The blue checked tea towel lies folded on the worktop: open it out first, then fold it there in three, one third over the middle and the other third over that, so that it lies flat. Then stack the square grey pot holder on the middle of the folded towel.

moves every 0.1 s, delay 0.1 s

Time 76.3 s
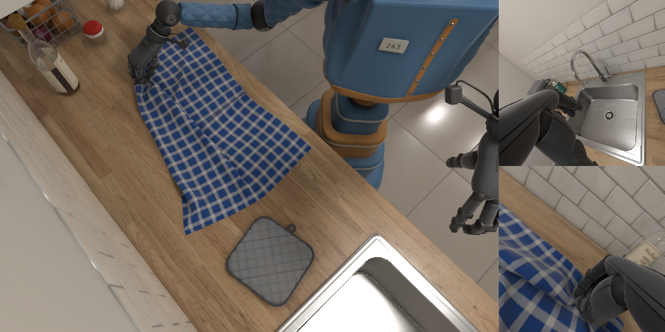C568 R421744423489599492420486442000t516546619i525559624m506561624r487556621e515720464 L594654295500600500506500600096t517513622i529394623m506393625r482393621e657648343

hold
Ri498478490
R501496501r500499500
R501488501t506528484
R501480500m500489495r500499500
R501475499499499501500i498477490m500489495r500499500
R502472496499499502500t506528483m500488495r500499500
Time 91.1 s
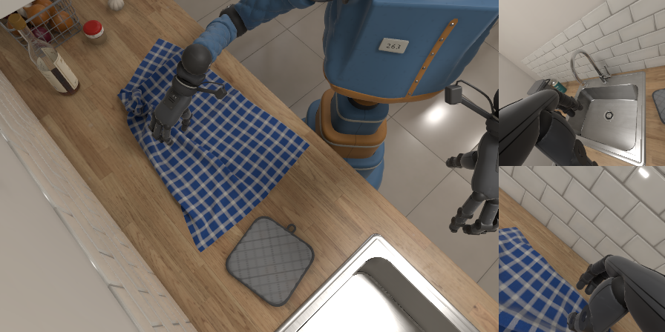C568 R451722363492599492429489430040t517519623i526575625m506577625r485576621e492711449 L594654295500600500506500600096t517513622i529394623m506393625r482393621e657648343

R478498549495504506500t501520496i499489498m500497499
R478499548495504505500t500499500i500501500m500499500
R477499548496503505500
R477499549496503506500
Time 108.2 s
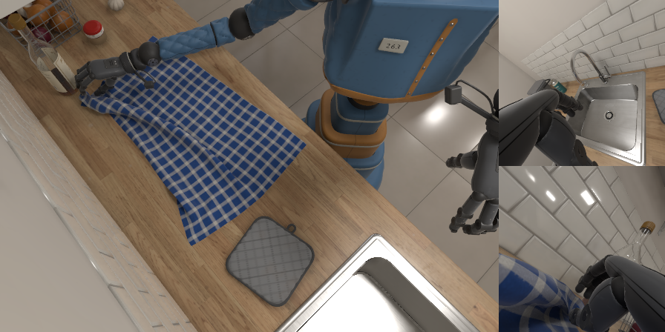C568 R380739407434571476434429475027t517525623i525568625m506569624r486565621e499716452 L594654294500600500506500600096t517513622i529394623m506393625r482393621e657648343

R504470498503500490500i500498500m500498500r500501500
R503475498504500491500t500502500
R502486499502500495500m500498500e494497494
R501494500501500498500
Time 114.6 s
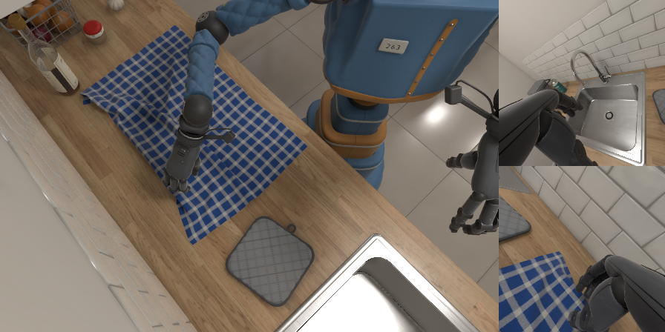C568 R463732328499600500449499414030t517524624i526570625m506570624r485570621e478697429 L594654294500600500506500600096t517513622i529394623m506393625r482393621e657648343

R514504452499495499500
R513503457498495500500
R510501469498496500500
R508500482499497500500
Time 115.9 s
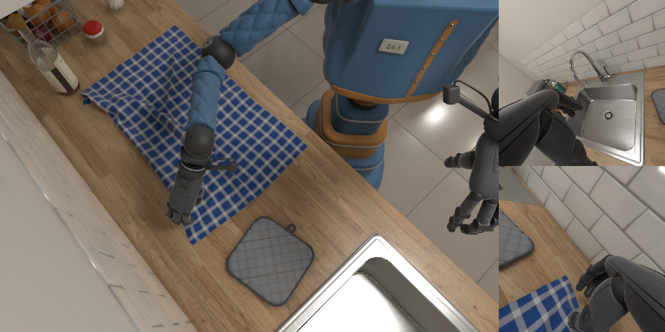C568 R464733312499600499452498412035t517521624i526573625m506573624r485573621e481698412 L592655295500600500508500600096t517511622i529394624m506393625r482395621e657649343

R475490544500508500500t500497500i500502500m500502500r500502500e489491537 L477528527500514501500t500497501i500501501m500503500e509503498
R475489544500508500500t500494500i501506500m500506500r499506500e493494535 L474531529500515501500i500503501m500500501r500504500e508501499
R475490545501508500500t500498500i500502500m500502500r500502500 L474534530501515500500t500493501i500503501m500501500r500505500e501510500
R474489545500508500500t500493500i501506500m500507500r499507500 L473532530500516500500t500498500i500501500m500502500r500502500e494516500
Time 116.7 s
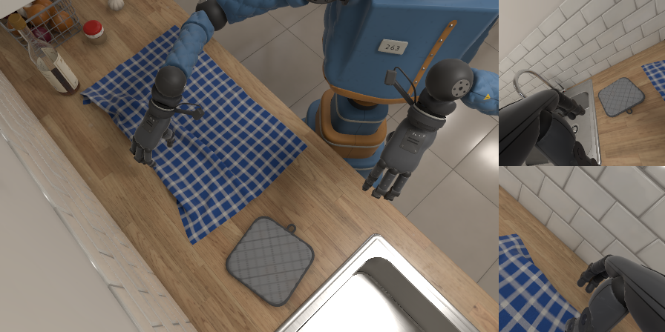C568 R441725350499600498432498427054t517511624i527582625m506582624r484582621e478696443 L570682318500600499549501587082t517502624i528405627m506401624r483404621e658658342

R468497542500509499500t500498500i500502500m500502500r500502500 L473532530500516500500t499494500m500506500r500505500e491487502
R467498541499510498500t500493500i501507500m500506500r499506500 L473533530500516501500i500501499m500505500r500505500e488489502
R465499539497510496500t500498500i500503500m500502500r500502500 L474533529500516501500t500494500i500504500m500505500r500505500e483501504
R464501538497510495500t500493500i501507500m500507500r499507500 L473533530500516501500i500505500m500505500r500505500e479515506
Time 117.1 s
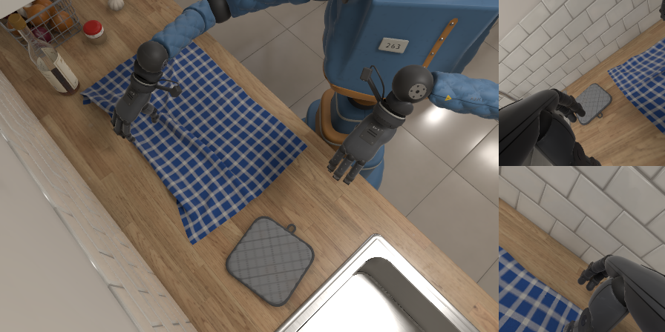C568 R426724368501600497423499437065t516506624i527588625m506588624r484588621e481697451 L558697331500600499569501572071t517496623i528409625m506408624r484410621e654654343

R463501537497510496500t500497500i500502500m500503500r500503500 L473532530500515501500t500495500i500505500m500505500r500505500e478519507
R463504536496510496500t500493500i501507500m500507500r499507500 L473533530500515500500t500496500i500505500m500505500r500504500
R461504534496509496500t500497500i500503500m500503500r500503499 L473532529500516501500t500495500i500505500m500505500r500505500
R461504534497509496500t501493500i501507500m500507500r499507499 L473532530500516501500t500496500i500505500m500505500r500504500e477532514
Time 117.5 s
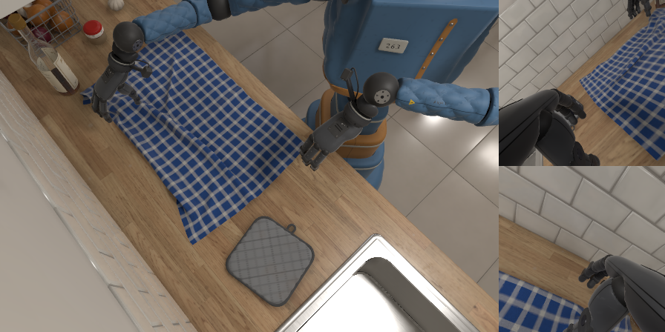C568 R410725384508599491414502449078t516500624i528594625m506594625r483594622e482697453 L545712344500600500584501554059t517490623i527415625m506414624r484416621e645661346

R462505533497510496500t501497500i500503500m500503500r500503500 L474532529500515501500t500496500i500505500m500505500r500505500e476538518
R468509529497509496500t500493499i501506500m500508500r499507500 L478532525499514501500t500496500i500505500m500505500e480533518
R475513523498507497500t500493498i501506498m500508500r499508500 L484531519499511501500t500496500i500503500m500501500e484532518
R486520514499504499500 L491530512500506500500t501484498i499509499m500504499e490531517
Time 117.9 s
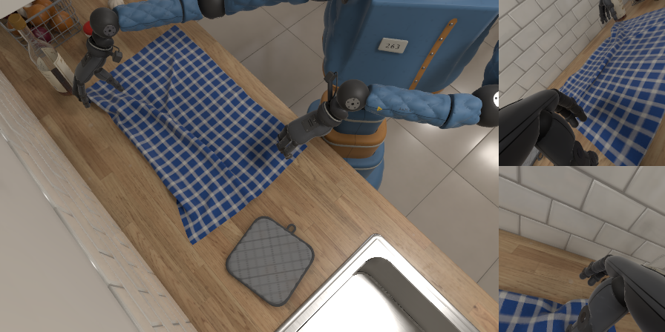C568 R394729397513598484408506461091t517493624i528600625m506601625r483600621e478692449 L534726356499600500594501533048t517486623i526421625m506421624r485422621e635675353

R495525506i500503499 L497529506t500499500i500501500m500501500e494530516
R500524503 L500527503e497524513
R502519502 L501526501m500500501
R503514501 L501520501
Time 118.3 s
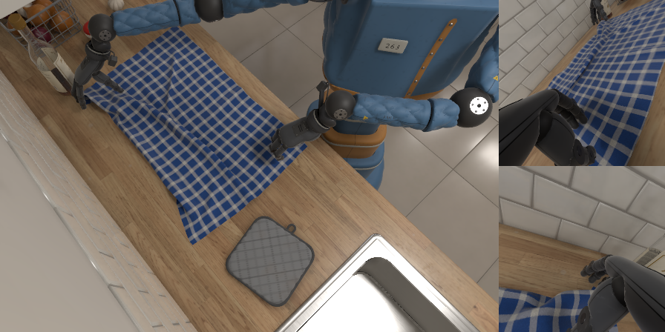C568 R389739401514598483407507464096t517487622i529606623m506607625r482607621e477693446 L531740359499600500596501528040t517480623i526425625m506423624r485422621e633688359

R504511501 L502513501e499511508
R503505501 L504506500e502510506
R501500501 L508503498e505508502
R499500501 L511502496e509507499
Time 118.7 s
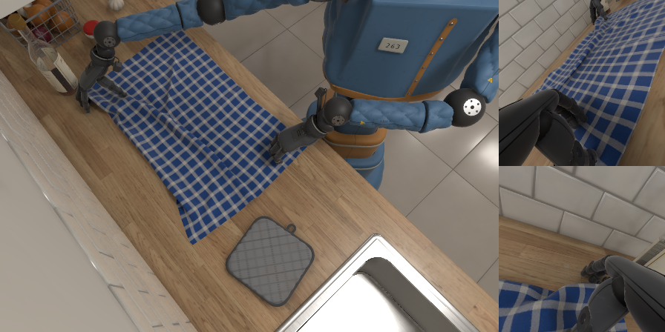C568 R390744401513598483407506464096t517487622i529606623m506607625r482608621e478694446 L531746359499600500596501528042t517482623i526424625m506423625r485422621e633692362

R498500500 L515502495t499503501e512505496
R497500500 L517502494e515503494
R497500500r500499501 L519503493t499504501
R497500500 L519503493t499505501
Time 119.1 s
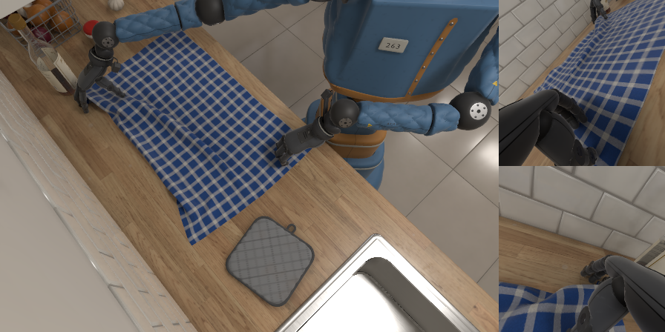C568 R388744401513598483407506464096t517487622i529606623m506607625r482607621e477693444 L536746358499600500596501528041t517481623i526424625m506423625r485422621e638694360

R498500500 L519503493t499506500
R499500500 L516503495t499506500
R500500500 L512503496t499506500
L508503498
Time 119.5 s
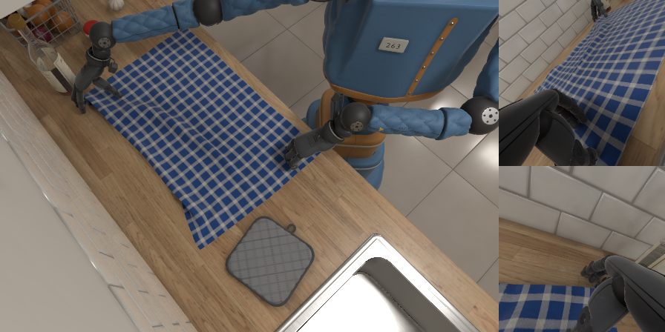C568 R386744400513598483407506464096t517487622i529606623m506607625r482607621e476691442 L542746355499600500596501528042t517482623i526424625m506423625r485422621e644695358

hold
R502500501 Lt498505501
hold
Rr500500499
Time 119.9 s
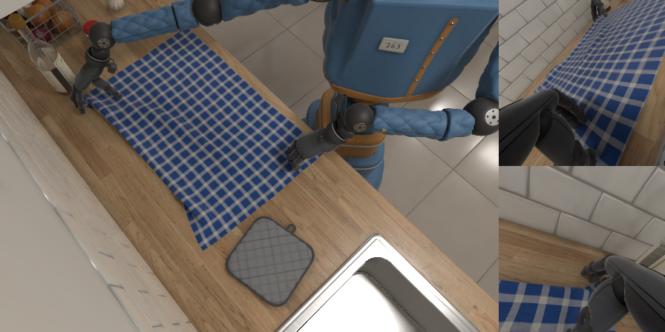C568 R386744400512598483407506464096t517487622i529606623m506607625r482607621e475691441 L543746355499600500596501528043t517483623i526424625m506423625r485422621e645695357

Lt499505500
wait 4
Rr500500501 Lt499503500
hold
Lt500503500
hold
Rr500499500 Lt500503500
hold
hold
Lt500502501
hold
hold
Lt500502500
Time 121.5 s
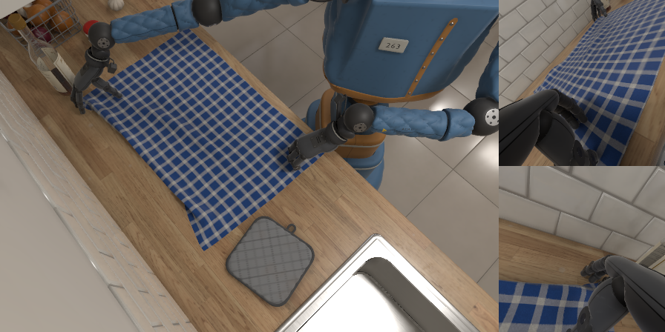C568 R386744400513598483407506464096t517487622i529606623m506607625r482607621e475691441 L543746355499600500596501528044t517484623i526424625m506423625r485422621e645695357

hold
hold
Rr500498501
Lt499501500
hold
hold
hold
hold
Lt500501501
hold
hold
Lt500501500
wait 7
Lt499500500
Lt499500500
Lt499500500
Lt500500501
Lt501500500
Lt501500500
hold
Lt499500500
Rr500498500 Lt499500500
hold
hold
hold
Rr500498501
Lt500499500
hold
hold
Lm500500499
hold
hold
Lm500500501
hold
hold
Lt500500501
hold
Rr500498501
hold
hold
hold
hold
hold
Lt500500499
hold
hold
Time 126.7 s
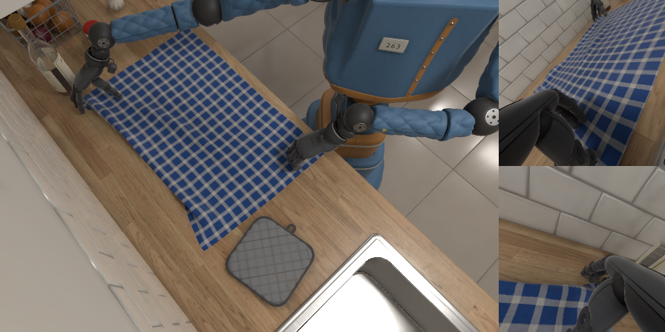C568 R386744400513598483407506464096t517487622i529606623m506607625r482607621e475691441 L543746355499600500596501528044t517483624i526423625m506423625r485422621e645695357

hold
hold
Lm500499500
Rr500499500
Lt500499501
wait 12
Lt500499500
Rr500498501
hold
hold
hold
hold
Rr500499501 Lt500500499
hold
hold
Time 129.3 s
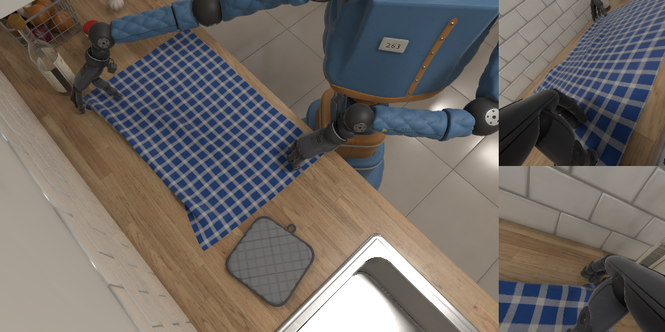C568 R386744400513598483407506464096t517487622i529606623m506607625r482607621e475691441 L543746355499600500596501528044t517483623i526423625m506423625r485422621e645695357

Rr500499500 L502502500
hold
Lt500499501i500499500m500501500
Rr500499500
hold
hold
Lm500499500
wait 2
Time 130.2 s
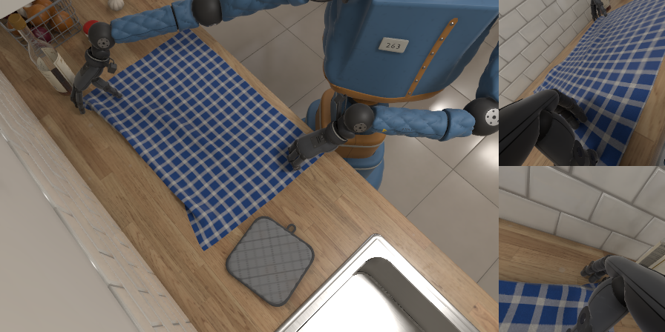C568 R386744400513598483407506464096t517487622i529606623m506607625r482607621e475691441 L543746355499600500596501528044t517484624i526423625m506423625r485422621e645695357

R502488501
R504477502t500502501i500498501m500498500r500497500
R509471507500500500500
R517474516501499501500t500502501i499494502m500498500
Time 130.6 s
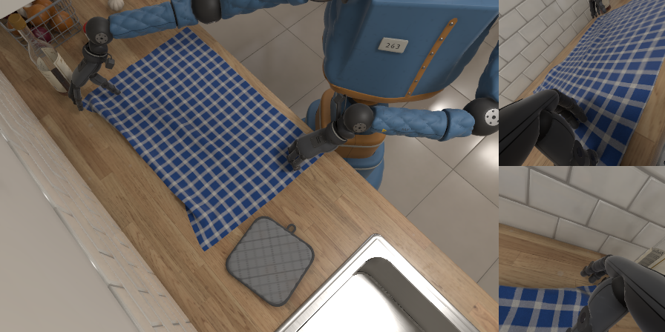C568 R387739401513598483407506464096t517488622i529605624m506606625r482605621e475690443 L543746355499600500596501528045t517484624i526423625m506423625r485422621e645695357

R527483527502498502500t500502501i500496501r500496500
R534493535503497502500t500509502i499493501m500497500r501493500
R538498539503497503500t500502501i500498500r500499500
R539498539503497503500t500505500i500496499m500493500r500496500
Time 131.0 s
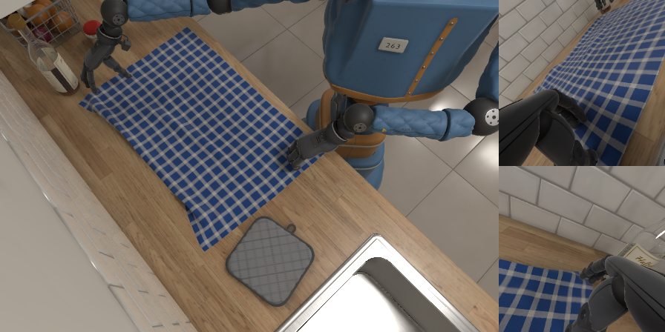C568 R398733413510599487408504462091t517493624i528598625m506603624r483599621e484697458 L543746355499600500596501528044t517484624i526423625m506423625r485422621e645695357

R539498539503497502500t500508500i500497500m500489500r500495500
R539498538503497502500t500509500i499494500m500488500r501493500 Lt500499500
R538498538503497503500i500495500m500494500
R538498538503497503500t500505499i499494500m500494500r501494500
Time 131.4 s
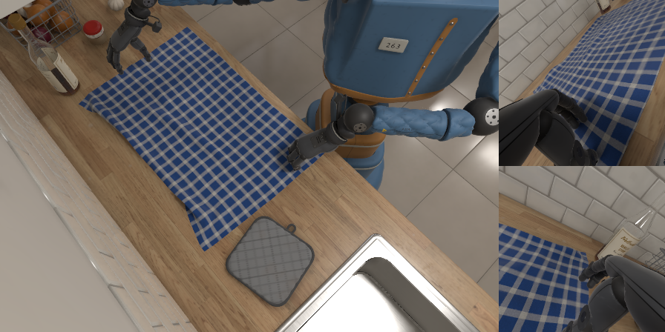C568 R415732430505600492409502458073t517502624i528593625m506591624r483594621e499704473 L543746355499600500596501528044t517484624i526423625m506423625r485422621e645695357

R539499538503497502500t500508500i499491500m500495500r501490500
R539499538503498502500t500506500i499493500m500493500r501488500
R537499538503498503500t500509500i499491500m500495500r501490500
R534501535502497503500t500508500i500495500m500495500r500495500
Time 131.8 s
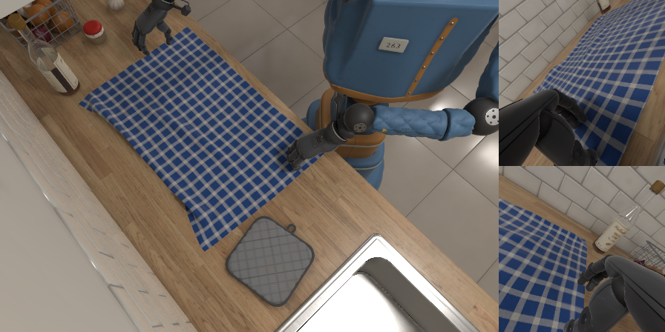C568 R431732446501600497411499455058t517509624i527583625m506585625r484582621e518706485 L543746355499600500596501528044t517483624i526423625m506423625r485422621e645695357

R525511526t500503500i500495500m500495500r500497500
R515521515501499500500t500502500m500495500
R507526506t500506499i500495499m500498499 Lt499500500
R503526502t501517497i499490498m500496499
